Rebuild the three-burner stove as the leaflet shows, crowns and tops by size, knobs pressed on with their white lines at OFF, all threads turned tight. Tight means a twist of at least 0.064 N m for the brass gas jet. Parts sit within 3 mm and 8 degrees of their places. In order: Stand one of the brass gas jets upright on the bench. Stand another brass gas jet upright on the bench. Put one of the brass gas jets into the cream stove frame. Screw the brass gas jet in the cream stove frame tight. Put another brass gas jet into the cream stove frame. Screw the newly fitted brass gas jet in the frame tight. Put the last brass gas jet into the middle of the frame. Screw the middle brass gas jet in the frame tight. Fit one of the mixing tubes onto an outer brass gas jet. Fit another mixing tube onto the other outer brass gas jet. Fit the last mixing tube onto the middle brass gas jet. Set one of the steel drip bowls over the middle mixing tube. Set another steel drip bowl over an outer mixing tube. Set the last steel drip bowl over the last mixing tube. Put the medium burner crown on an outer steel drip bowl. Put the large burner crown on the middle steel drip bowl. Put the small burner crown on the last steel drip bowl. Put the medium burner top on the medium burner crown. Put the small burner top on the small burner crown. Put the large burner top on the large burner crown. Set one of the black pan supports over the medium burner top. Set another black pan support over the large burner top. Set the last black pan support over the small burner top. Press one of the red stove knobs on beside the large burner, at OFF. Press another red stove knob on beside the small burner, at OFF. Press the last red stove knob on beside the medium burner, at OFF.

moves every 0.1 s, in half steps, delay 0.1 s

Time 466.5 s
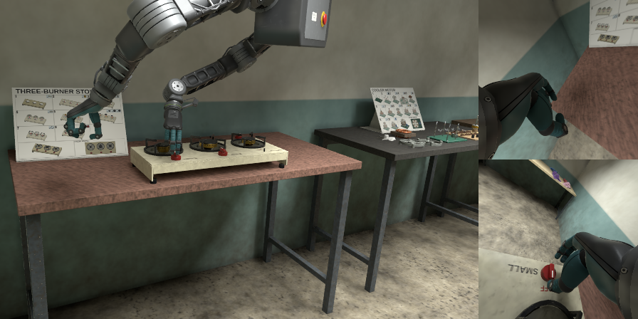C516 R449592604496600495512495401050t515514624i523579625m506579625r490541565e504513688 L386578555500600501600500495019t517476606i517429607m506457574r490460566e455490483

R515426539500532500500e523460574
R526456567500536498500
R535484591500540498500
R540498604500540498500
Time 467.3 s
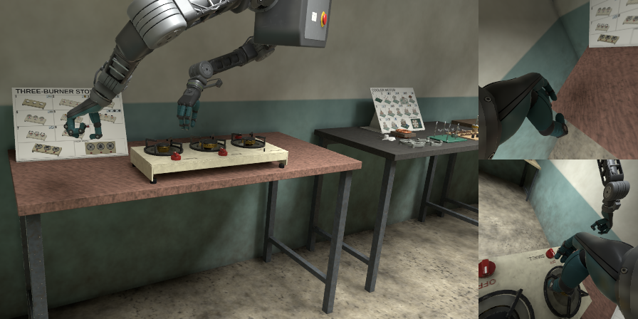C516 R459577632495600497464496407048t515516624i524578625m506578625r490540566e527503718 L386578555500600501600500495019t517476606i517429607m506457574r490460566e455490483

R541506610502540498500
R541506610500540498500
R541504610500540500500
R541504610500540500500
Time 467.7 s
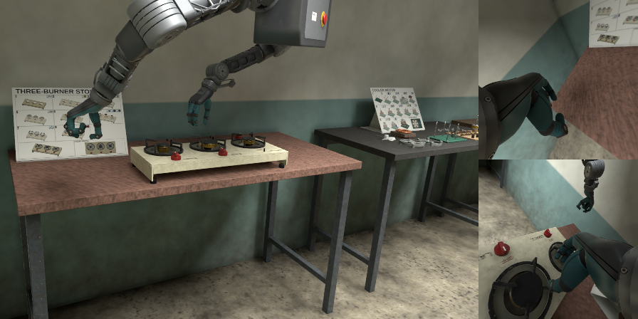C516 R467577654495600499439496421048t515516624i524578625m506578625r490540566e547496727 L386578555500600501600500495019t517476606i517429607m506457574r490460566e455490483

R541504608500540498500
R539506610500540498500
R539506610500540498500
R541506610502540500500
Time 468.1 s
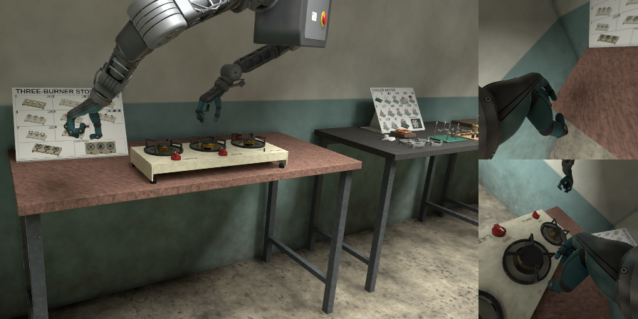C516 R475578676496600500420497440048t515516624i524578625m506578625r490540566e564488730 L387578555500600501600500495019t517476606i517429607m506457574r490460566e455490483

R541506610502542500500
R541504610500542500500
R539504610500540498500
R541506610500540498500
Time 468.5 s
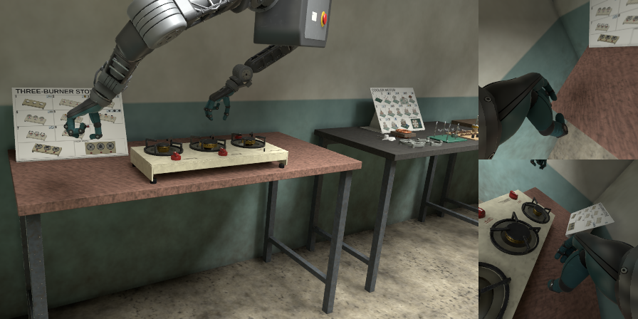C516 R483579698496600501406497466048t515516624i524578625m506578625r490540566e577480731 L387578555500600501600500495019t517476606i517429607m506457574r490460566e455490483

R539506610500540498500
R541506610500540500500
R539504612500540500500
R541504610500540500500
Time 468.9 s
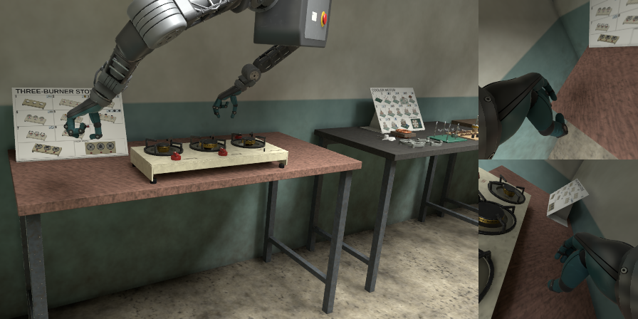C516 R491580720498600501400498492048t515516624i524578625m506578625r490540566e583473730 L387578555500600501600500495019t517476606i517429607m506457574r490460566e455490483

R541504612500540498500
R541504610500540498500
R541504612500542500500
R539504610500542500500
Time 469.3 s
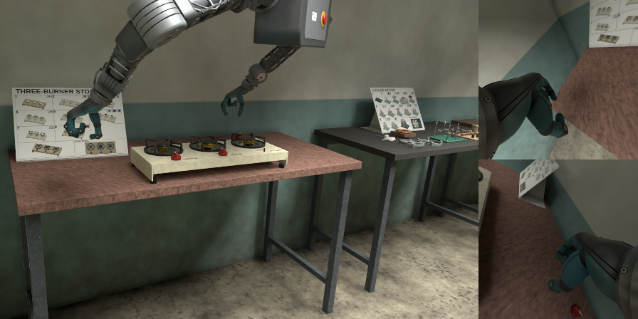C516 R499581742499600501402498520048t515516624i524578625m506578625r490540566e586469729 L386578555500600501600500495019t517476606i517429607m506457574r490460566e455490483

R539504612500540500500
R539506610500540498500
R539508608500540498500
R536516598500540500500
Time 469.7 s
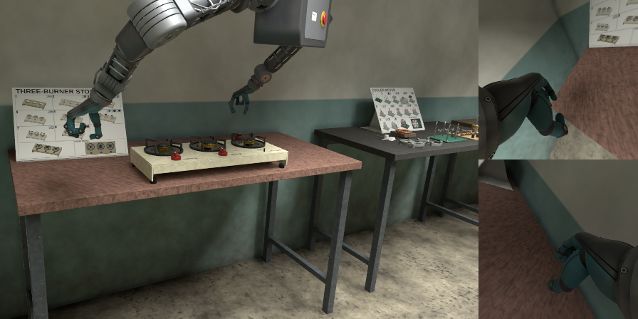C516 R508582767499600501413499550048t515516624i524578625m506578625r490540566e586470729 L387578555500600501600500495019t517476606i517429607m506457574r490460566e455490483

R530528585500540500500
R524552568500536500500
R516578552500532500500e462566500
R510590535500526500500
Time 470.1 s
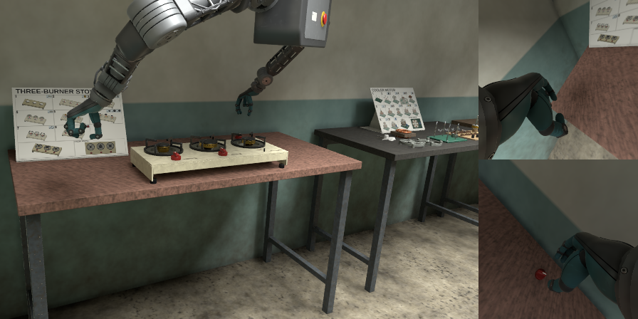C516 R514589783499600500429499571048t515516624i524578625m506578625r490540566e582479730 L387578555500600501600500495019t517476606i517429607m506457574r490460566e455490483

R502580518502518500500
R500556504502512498500
R502530500
hold
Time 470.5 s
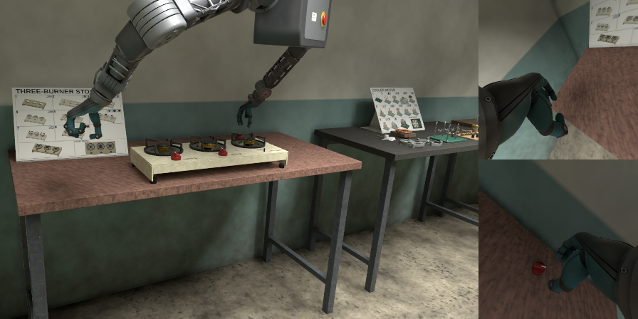C516 R515603786499600500438500578048t515516624i524578625m506578625r490540566e577488728 L386578555499600501600501495019t517476606i517429607m506457574r490460566e455490483

hold
hold
hold
hold
R483510496
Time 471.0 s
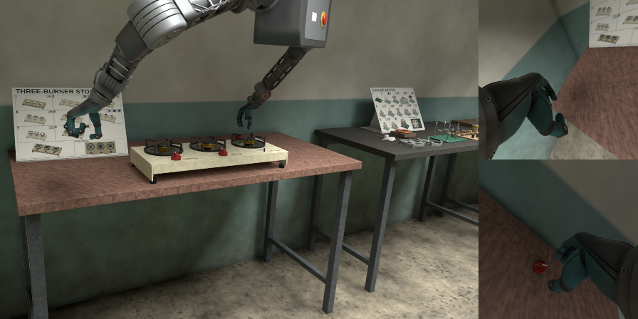C516 R515604786500600500438500579048t515516624i524578625m506578625r490540566e577489728 L386578555500600501600500495019t517476606i517429607m506457574r490460566e455490483

R471524493500498502500
R461534491
R467536492
R477536495
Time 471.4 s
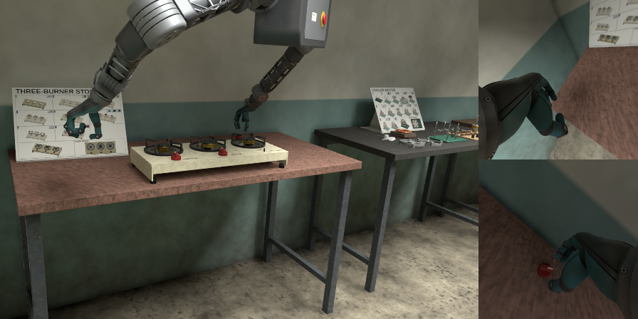C516 R511608785499600500438499578048t515516624i524578625m506578625r490540566e573493727 L386578555499600501600501495019t517476606i517429607m506457574r490460566e455490483

R488536497
R496534500
R498530500
R500520500
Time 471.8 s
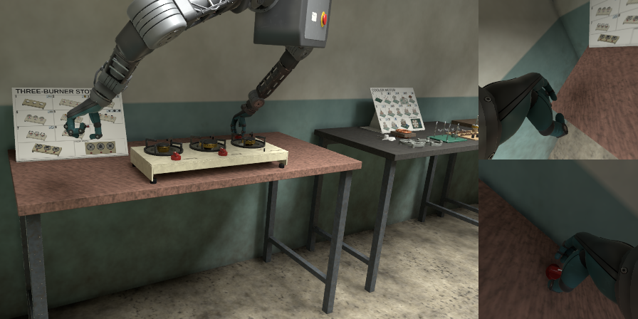C516 R508615785499600500438499578048t515516624i524578625m506578625r490540566e568500725 L387578555500600501600500495019t517476606i517429607m506457574r490460566e455490483

hold
hold
Rt500505500i500495500m500496500
hold
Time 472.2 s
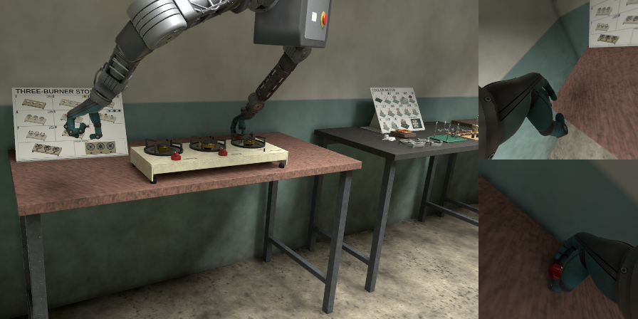C516 R508618785499600500438499578048t515516624i524578625m506578625r490540566e566502724 L387578555500600501600500495019t517476606i517429607m506457574r490460566e455490483

Rm500496500
Rt500504500i500495500m500496500
Rm500496500
Rt500503500i500496500m500496500
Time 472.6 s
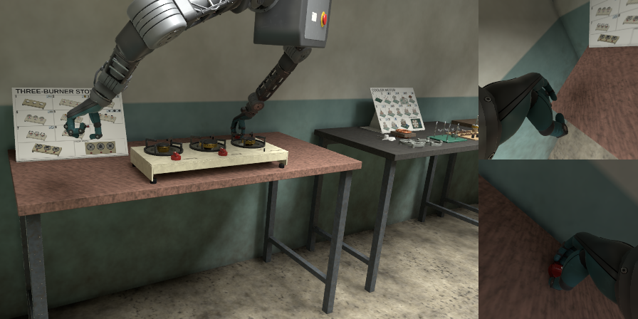C516 R508618785499600500438499578036t515521624i524572625m506573625r490540566e566502724 L386578555500600501600500495019t517476606i517429607m506457574r490460566e455490483

Rt500504500i500495500m500496500
Rm500496500
Rt500499500i500495500m500501500
Rt500505499i500498499m500498499
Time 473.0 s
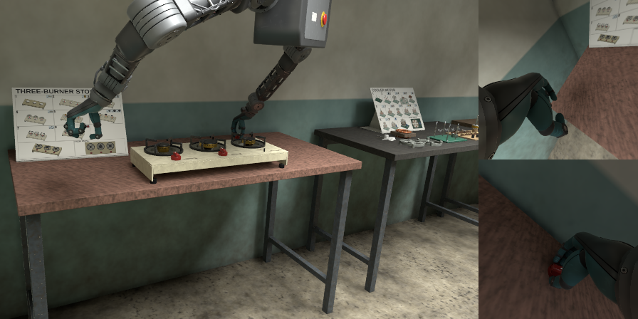C516 R508617785499600500438499578031t515523625i524567625m506570625r490540566e566502724 L386578555500600501600500495019t517476606i517429607m506457574r490460566e455490483

Rt501520495i499492498m500492497r500500498
Rt503532489i498487496m500486495r500500497
R500494500t502525493i498489497m500489497
R500470500i498488496m500487496r500500497
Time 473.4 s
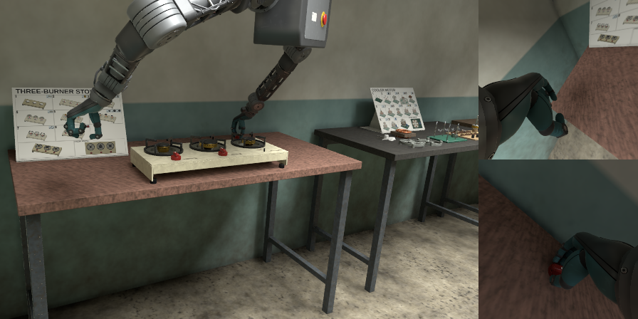C516 R508617784499600500438499578027t515526624i524567625m506570625r490540564e566502724 L386578555500600501600500495019t517476606i517429607m506457574r490460566e455490483

R502442502t502523493i498487496r500500497
R504410502
R507394495t503528491i498486496m499486495r500500497
R522390479498496500500t503531489i498485495m499484494
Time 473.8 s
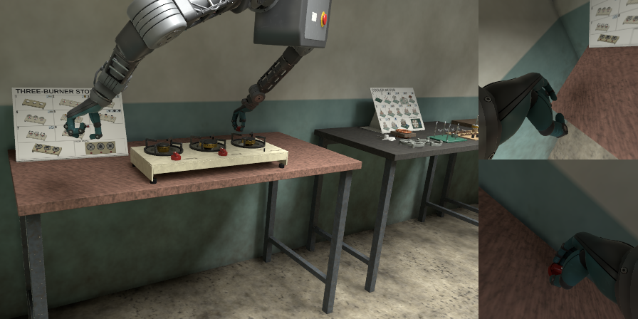C516 R508604785499600501438499578027t515525624i523566625m506569625r490540561e572494727 L386578555500600501600500495019t517476606i517429607m506457574r490460566e455490483

R538402463498492500500t504534487i498483494m499483493r500501497
R558434445500486500500
R567462434500480500500t503532487i498486495m500482493r500501498
R570486429498480500500r500501499
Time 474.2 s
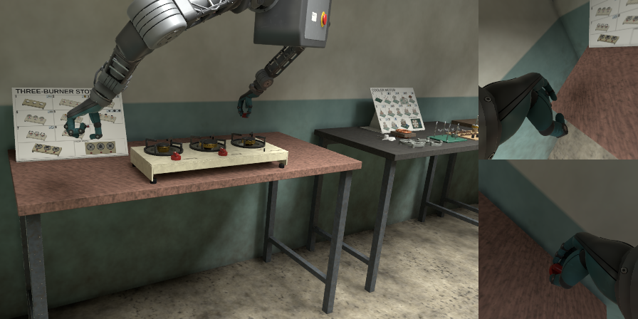C516 R516587777499600501433498574025t516527624i524564624m505569625r490541557e585474729 L387578555500600501600500495019t517476606i517429607m506457574r490460566e455490483

R567494434498482500500
R564500432498482500500
R565502422498480500500t501525491i498490497m500485494r500501499e529462489
R570502411498478500500t501523492m500486495
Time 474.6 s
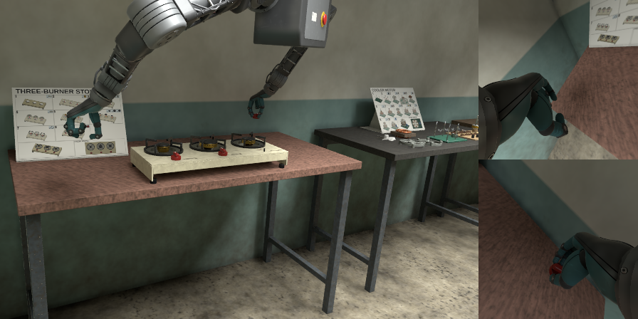C516 R529586763499600501423499564025t516527624i524564624m505569625r490542557e590462728 L386578555500600501600500495019t517476606i517429607m506457574r490460566e455490483

R565500402498476500500t501522493i498491498r500501499
R564502396500476500500t501526491i498489497m501485494
R554500393500474500500t502529489i498487496m501484493
R547502390500474500500t502532488i498485495m500482493
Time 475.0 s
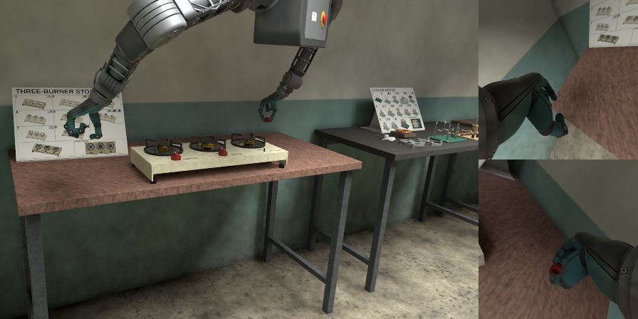C516 R543586744499600501414499551025t516527624i524565625m506569625r490543555e596456725 L386578555500600501600500495019t517476606i517429607m506457574r490460566e455490483

R537500387498472500500
R527502384498474500500t502529489i497487495m499483493
R516500383500474500500t501525491i497490496m500485494
R508500380500474500500t501522493i498491497m501487495
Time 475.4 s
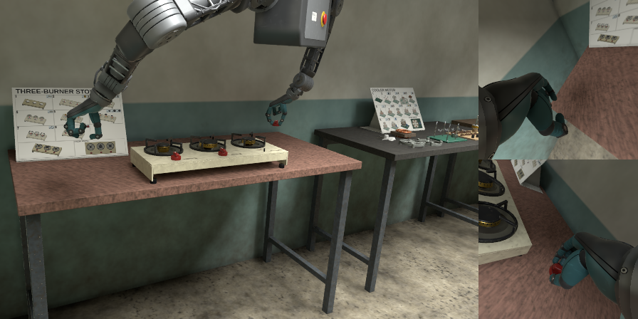C516 R550586721499600500406499535025t516527624i524564625m505569625r490543555e597453724 L387578555500600501600500495019t517476606i517429607m506457574r490460566e455490483

R500500381500472500500
R490502382498474500500t500522493
R480502384498474500500
R474500382500476498500
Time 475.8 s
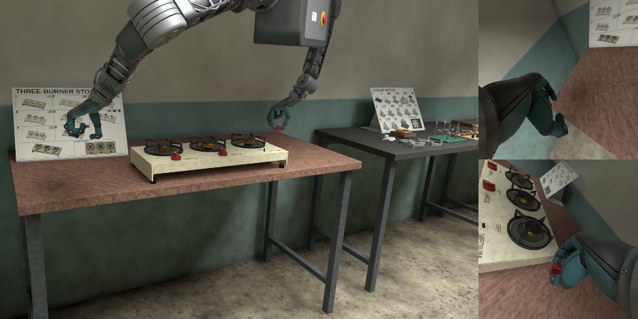C516 R550587697499600500402499517026t515526624i524564625m506569625r490543555e596456725 L387578555500600501600500495019t517476606i517429607m506457574r490460566e455490483

R466498385500476498500
R459500388500478500500
R451500391500478500500
R449500391500478500500
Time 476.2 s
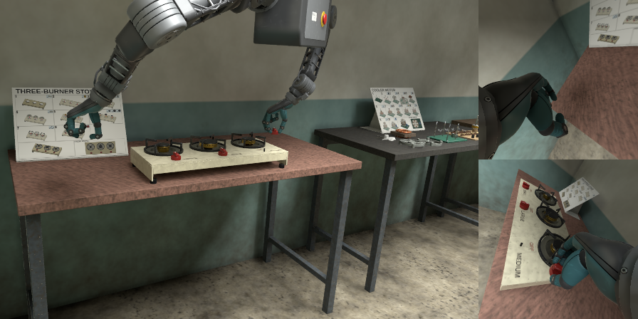C516 R543587674499600501400499501026t515526624i524564625m506569625r490543555e593467727 L387578555500600501600500495019t517476606i517429607m506457574r490460566e455490483

R449502395498476500500
R454510403498476500500
R466528434500476500500
R482542464500476500500e469552494
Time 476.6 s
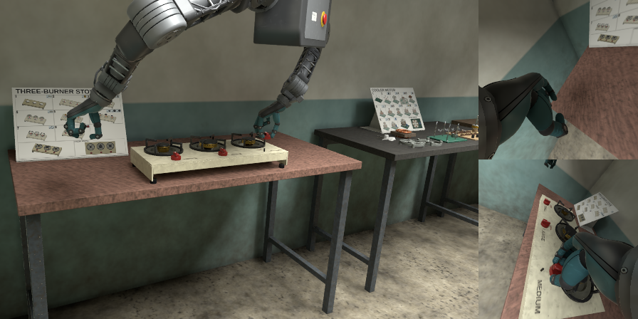C516 R533588654499600500401499485026t515526624i524564625m507570625r490543555e588484726 L386578555500600500600501495019t517476606i517429607m506457574r490460566e455490483

R493532489500484500500t503524492m499485494
R498514498t502523493m499486495
Ri498491498
R502500500500500500500
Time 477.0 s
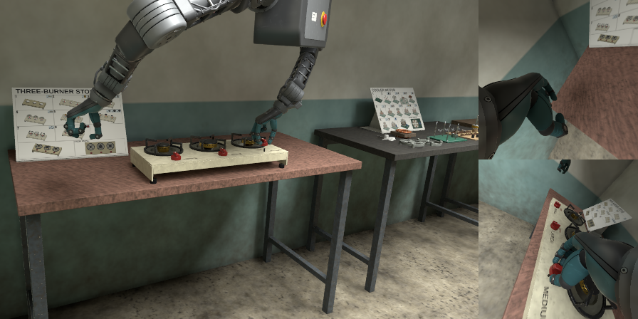C516 R532593651499600500403499476026t515526624i524564625m506569625r490543555e583491725 L386578555500600501600500495019t517476606i517429607m506457574r490460566e455490483

hold
R502504498502496502500
R505512495505492505500
R507516493507490507500
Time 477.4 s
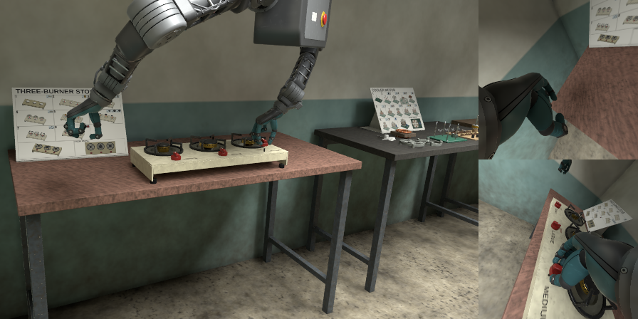C516 R532594651498600501403499475026t515526624i524564625m505569625r490543555e583491725 L386578555500600501600500495019t517476606i517429607m506457574r490460566e455490483

R507516493
R504514498
R500512500
R500510500
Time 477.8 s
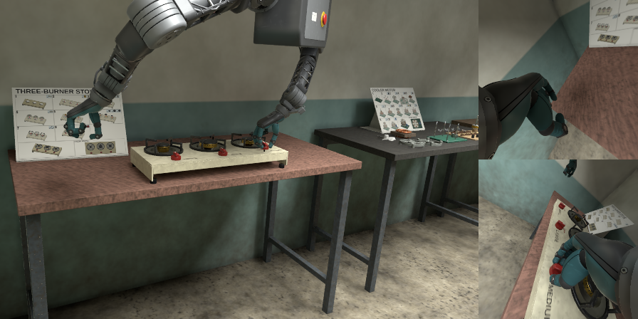C516 R533597650495600503404497471026t515526624i524564625m505569625r490543555e583494724 L386578555500600501600500495019t517476606i517429607m506457574r490460566e455490483

hold
hold
hold
R498508502
R498514502
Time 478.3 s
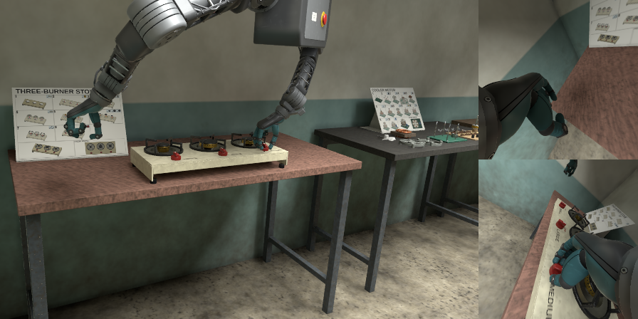C516 R533598650495600503404497471026t515526624i524564625m505569625r490543555e583495724 L387578555500600501600500495019t517476606i517429607m506457574r490460566e455490483

R500512500
R500506500t501524492i498490497m500486494
Rt502528490i498488496m500484493
Rt502531488i498487495m500482492
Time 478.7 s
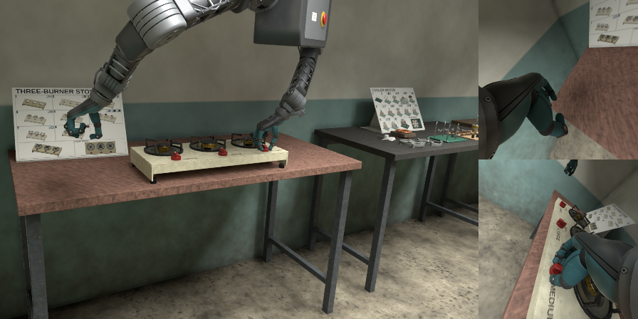C516 R533599650495600503404497471025t515526624i524564625m505569625r490543555e582496724 L387578555500600501600500495019t517476606i517429607m506457574r490460566e455490483

Rt502532487i498486495
R500508502
R500514502i497487496
R500518500
R500522502
